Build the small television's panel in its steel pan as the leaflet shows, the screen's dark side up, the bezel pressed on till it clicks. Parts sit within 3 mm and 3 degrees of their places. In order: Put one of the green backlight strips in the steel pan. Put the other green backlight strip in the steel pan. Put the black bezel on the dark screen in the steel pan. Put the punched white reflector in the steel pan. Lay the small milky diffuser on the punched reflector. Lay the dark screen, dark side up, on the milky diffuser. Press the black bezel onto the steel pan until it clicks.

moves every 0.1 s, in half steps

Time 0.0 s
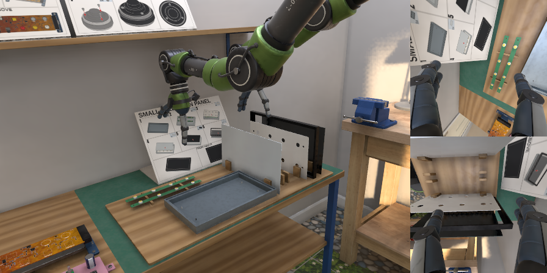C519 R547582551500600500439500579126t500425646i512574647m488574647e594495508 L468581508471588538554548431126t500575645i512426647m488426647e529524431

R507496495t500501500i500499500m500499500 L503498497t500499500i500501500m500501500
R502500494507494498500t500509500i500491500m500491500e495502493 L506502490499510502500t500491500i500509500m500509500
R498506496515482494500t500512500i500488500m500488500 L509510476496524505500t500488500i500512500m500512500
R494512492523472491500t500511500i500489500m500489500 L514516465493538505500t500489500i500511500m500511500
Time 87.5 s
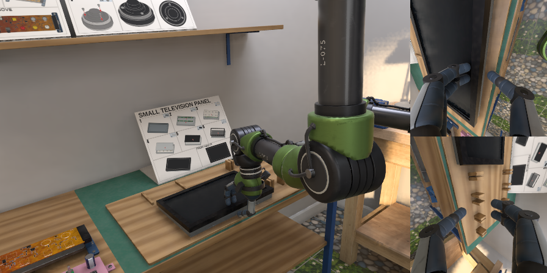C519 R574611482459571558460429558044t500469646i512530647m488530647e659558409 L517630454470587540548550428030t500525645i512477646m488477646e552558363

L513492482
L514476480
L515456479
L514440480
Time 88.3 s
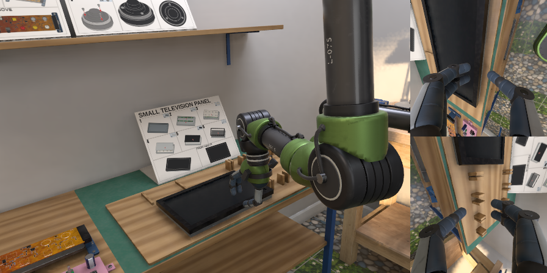C519 R574611482459571558460429558044t500469646i512530647m488530647e659558409 L521619448470587540548550428030t500525645i512477646m488477646e553556356

hold
hold
hold
L497496500499514504500t500504500i500495500m500495500
L495494503498530506500t500513500i500487500m500486500
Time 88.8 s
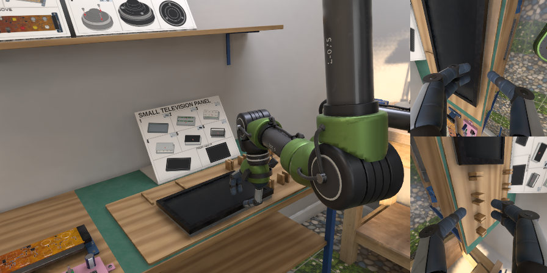C519 R574611482459571558460429558044t500469646i512530647m488530647e659558409 L521618448471587541547550427031t500525645i512477646m488477646e553556356

L492492506495542509500t500521500i500479500m500479500
L494492508495546509500t500526500i500474500m500474500
L492492509494546510500t500527500i500472500m500472500
L491492508494544510500t500526500i500473500m500472500
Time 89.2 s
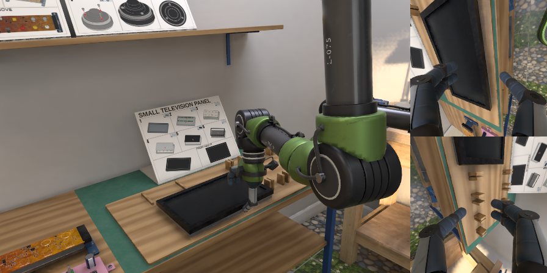C519 R573611482459571558460429558044t500469646i512530647m488530647e659558409 L520617450477586545524550417085t500552646i512450647m488450647e553556357

L489494509494544510500t500521500i500479500m500479500
L488494511494544510500i500487500m500486500
L490494512494546510500t500508499i500492499m500493499
L490494512494546510500i500496500
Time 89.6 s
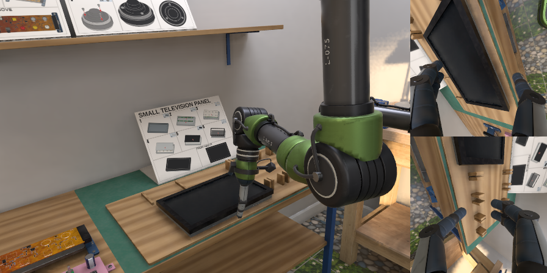C519 R574611482459571558460429558044t500469646i512530647m488530647e659558409 L518616452485587547497547412126t500573646i512428647m488427647e553557359

L490494512494546510500t500502500
L490496512495544509500m500499500
L488496514495544509500
L488498514495544509500
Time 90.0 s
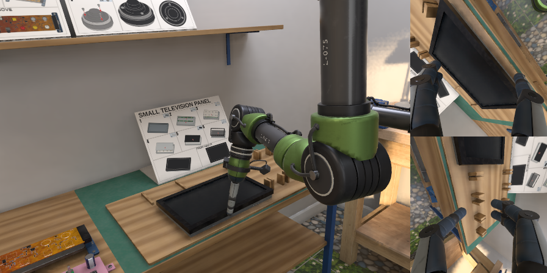C519 R573611482459571558460429558044t500469646i512530647m488530647e659558409 L516616454492588547474544414126t500575646i512426647m488426646e552557362

L488498514494546510500
L490500512494546510500
L490500512494546510500
L488500514495544512500
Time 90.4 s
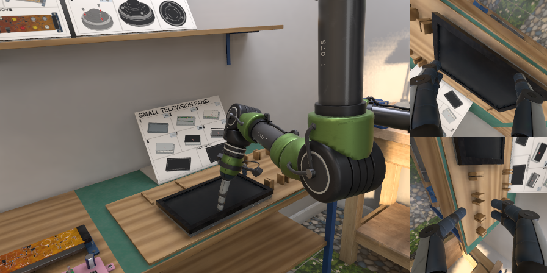C519 R573611482459571558460429558044t500469646i512530647m488530647e659558409 L514616457501590544445538425126t500575646i512426647m488426647e552558364

L490500515495544512500
L490500515494544510500
L490500512494546510500
L490502512494546510500
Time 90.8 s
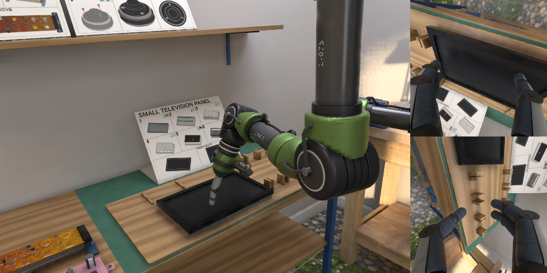C519 R573611482459571558460429558044t500469646i512530647m488530647e659558409 L512616460506591541427532439126t500575646i512426647m488426647e551558367

L488502514495544509500
L490502515495544509500
L488502514494544510500
L490502512494546510500
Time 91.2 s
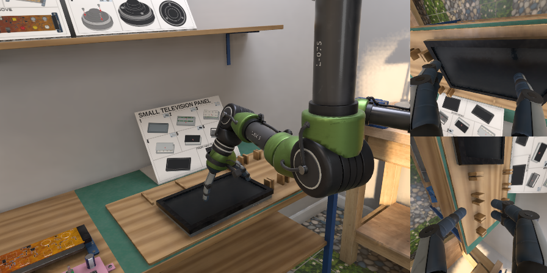C519 R573611482459571558460429558044t500469646i512530647m488530647e659558409 L510617462512593534410525463126t500575646i512426647m488426647e550558369

L490500515494544510500
L491500514494544510500
L491502514494544510500
L491504514494546510500
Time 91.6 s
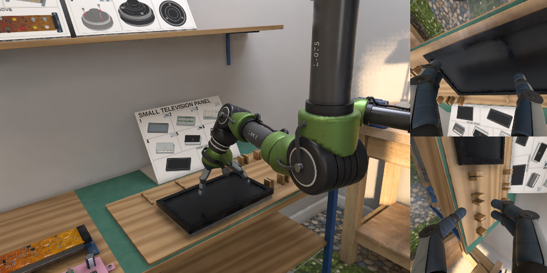C519 R573611482459571558460429558044t500469646i512530647m488530647e659558409 L508617465515595526402518488126t500575646i512426647m488426647e549558372

L490502515495546512500
L490502515495544512500
L491502514494544510500
L491502514494544510500
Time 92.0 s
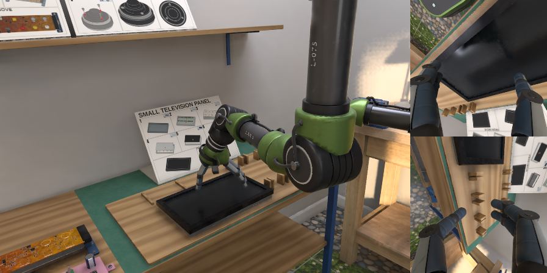C519 R573611482459571558460429558044t500469646i512530647m488530647e659558409 L507618467515597520401512512126t500575646i512426647m488426647e548558375

L491502514494544510500
L491502514495544512500
L493502515495544512500
L493502515494546513500
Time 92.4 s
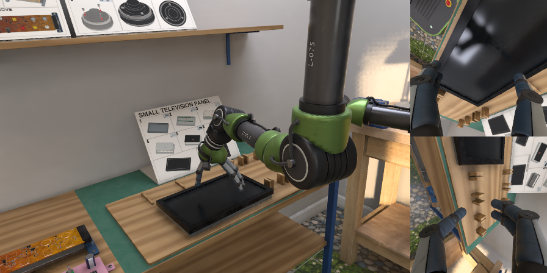C519 R573611482459571558460429558044t500469646i512530647m488530647e659558409 L505619470512599511409507540126t500575646i512426647m488426647e547558377

L494504513494546513500
L493504512494544513500
L495502512494544510500
L494502510494544510500
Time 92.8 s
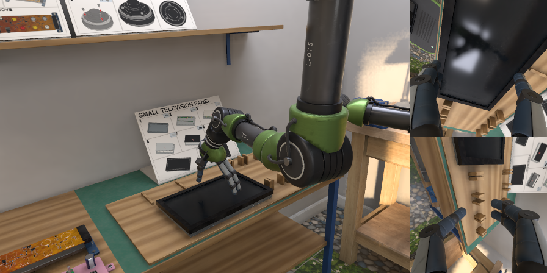C519 R573611482459571558460429558044t500469646i512530647m488530647e659558409 L503619473507600504423502564126t500575646i512426647m488426647e546558379

L495504509495544512500
L498504506495542512500
L499502504498530509500
hold
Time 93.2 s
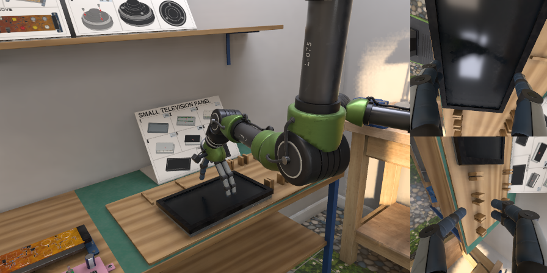C519 R573611482459571558460429558044t500469646i512530647m488530647e659558409 L502620474501600500441500581126t500575646i512426647m488426647e546558380

L500500500499504502500
L501498498
hold
hold
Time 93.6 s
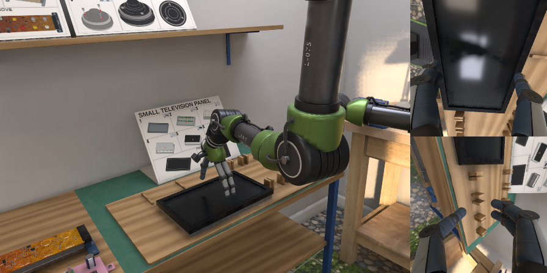C519 R573611482459571558460429558044t500469646i512530647m488530647e659558409 L502620474500600499442500582126t500575646i512426647m488426647e546558380

hold
Lt500505498i500495498m500495498
Lt500514492i500486492m500486492
Lt500522485i500477486m500477486
Lt500523483i500477484m500477484
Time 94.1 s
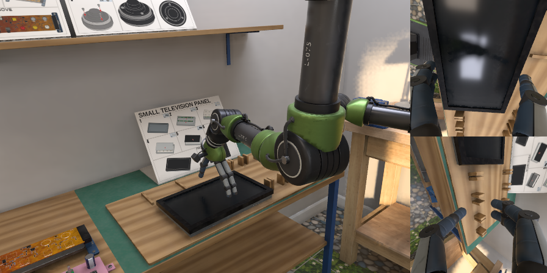C519 R573611482459571558460429558044t500469646i512530647m488530647e659558409 L502620474500600500442500582126t500587639i512414641m488414641e546558380

Li500483488m500483488
hold
hold
hold
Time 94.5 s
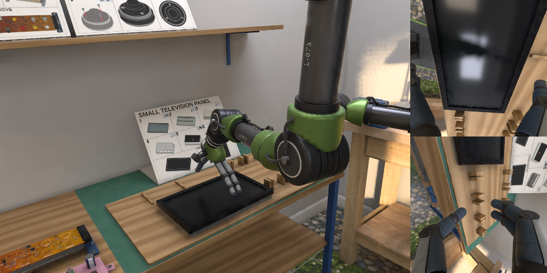C519 R573611482459571558460429558044t500469646i512530647m488530647e659558409 L502620474500600500442500582126t500602627i512397629m488397629e546558380

L501510498t500495503i500505503m500505503
L501522498t500494504i500506504m500506504
L501530498t500494504i500505503m500505503
L501530498t500496503i500504502m500505503
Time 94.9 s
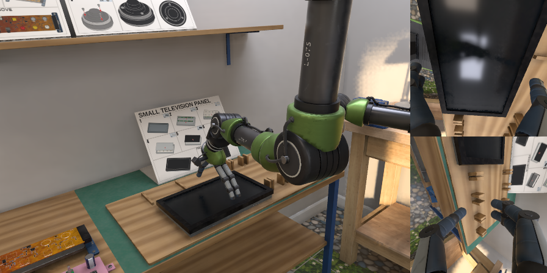C519 R574611482459571558460429558044t500469646i512530647m488530647e659558409 L502624474500600499442501582126t500596632i512403633m488403632e546558381

L501530498t500497502i500504501m500505502
L501528498i500504502m500504502
L501526498t500497502i500500501m500501501
L501522498t500491505i500505503m500505503
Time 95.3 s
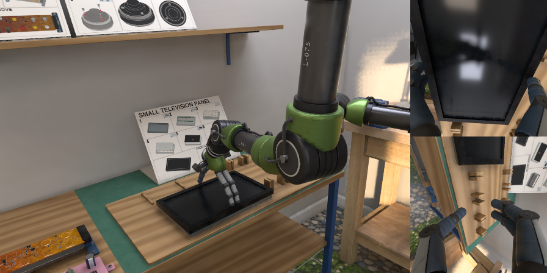C519 R573611482459571558460429558044t500469646i512530647m488530647e659558409 L502629474500600499442501582126t500592634i512406634m488407635e545558381

L501520498t500500499i500501500m500501500
L501518498t500502499
L501520498t500505498
R501500498 L500522497t500503498m500499499
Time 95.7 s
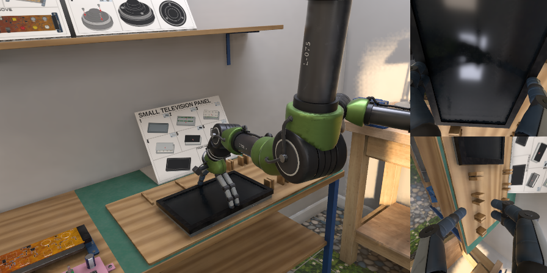C519 R574611482459571558460429558044t500469646i512530647m488530647e659558409 L502631475500600500442500582126t500593634i512408634m488409635e545558382

L501526496m500499500
L501530496t500501499
L501530496500500500500
Li500501501
Li500502501
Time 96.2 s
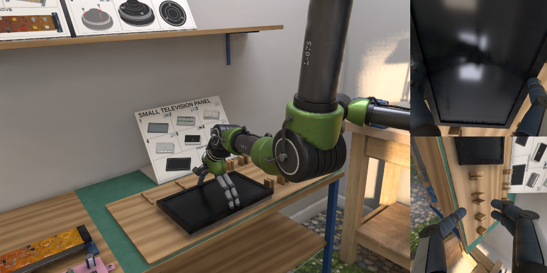C519 R574611481459570558460429558044t500469646i512530647m488530647e659558409 L502632475500600500442500582126t500594633i512406634m488406634e545558383

Lm500502501
hold
L502524494t500505497i500497499m500496499
L502506494t500511492i500490494m500490494
L501484493t500512491i500489493m500488493
L502458491t500510492i500491494m500491493
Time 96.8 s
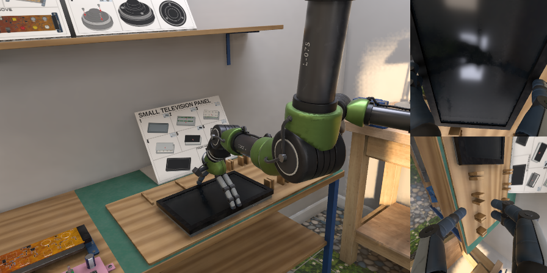C519 R574611482459571558460429558044t500469646i512530647m488530647e659558409 L502632474500600499442501582126t500602627i512398629m488398629e545558382

L502436491t500505496i500498498m500497498
L507426482t500499501i500502501m500502501
L510420472t500496503i500503502m500503502
L515416458t500496503
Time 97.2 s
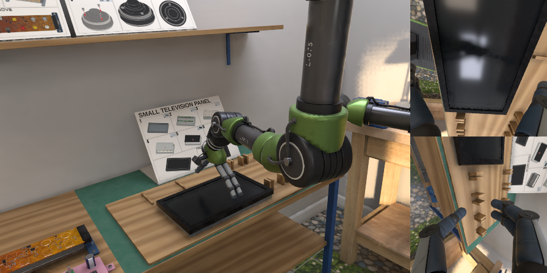C519 R574611482459571558460429558044t500469646i512530647m488530647e659558409 L503620472500600500442500582126t500605625i512398629m488397628e547558378

L517412446
L519410437
L520414436
L514438452
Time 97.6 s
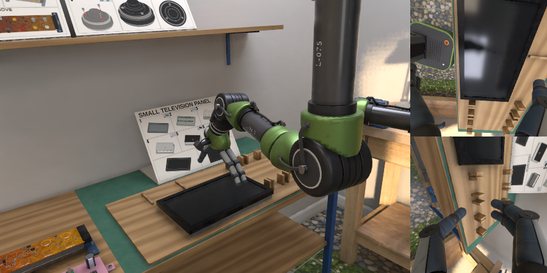C519 R574611482459571558460429558044t500469646i512530647m488530647e659558409 L506605462500600501442499582126t500601628i512398629m488398629e551558369

hold
hold
hold
hold
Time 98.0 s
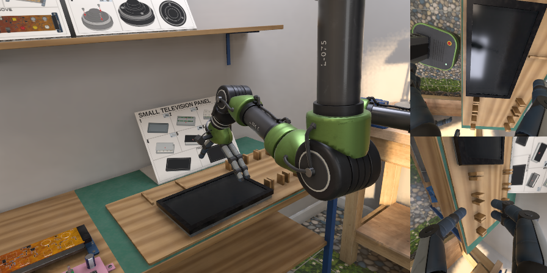C519 R574611482459571558460429558044t500469646i512530647m488530647e659558409 L507601459500600500442500582126t500601628i512398629m488398629e552558367

hold
hold
L503498497
hold
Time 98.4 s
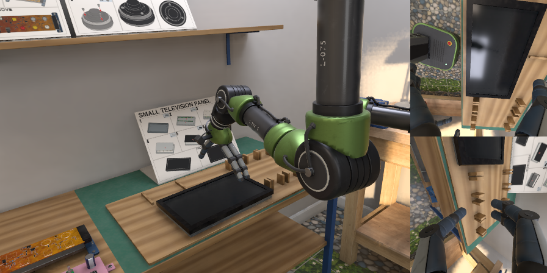C519 R574611482459571558460429558044t500469646i512530647m488530647e659558409 L507601459500600500442500582126t500601628i512398629m488398629e552558367

hold
hold
hold
hold
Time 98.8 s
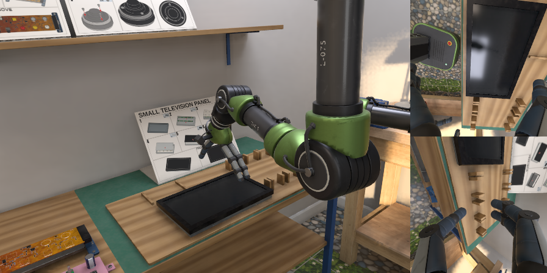C519 R574611482459571558460429558044t500469646i512530647m488530647e659558409 L507601459500600500442500582126t500601628i512398629m488398629e552558367

hold
hold
hold
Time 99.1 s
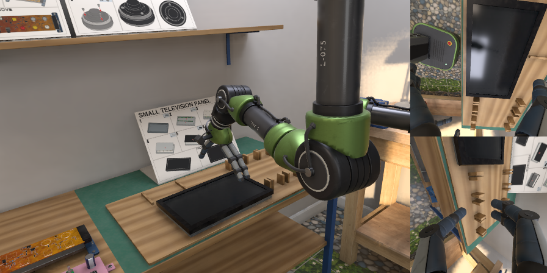C519 R574611482459571558460429558044t500469646i512530647m488530647e659558409 L507601459500600500442500582126t500601628i512398629m488398629e552558367

hold
hold
hold
hold
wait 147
done
